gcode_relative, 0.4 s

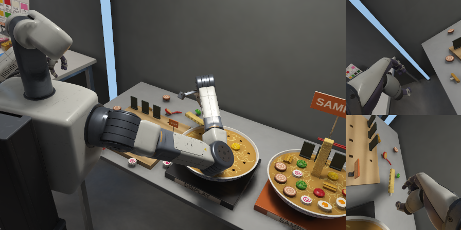R 629 -361 134, 17 -26 -95, 87 50 2, 26, tips 15 18 124, 15 75 125, 6 44 74, -10 40 66, -21 39 59. L 579 327 228, 20 -2 -98, -98 9 -20, 47, tips 15 -16 124, 23 -77 125, 6 -78 125, -10 -40 66, -21 -39 59. Base. Camera -545 -528 888, 80 21 -56, 28 -96 3

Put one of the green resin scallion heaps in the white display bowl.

T1 G91 G1 X80.5 Y33.8 Z-32.6 A-5.4 B-2.3 C5.3 S27.9
T2 G91 G1 X0.0 Y0.0 Z0.0 A0.0 B0.0 C0.0 S46.6
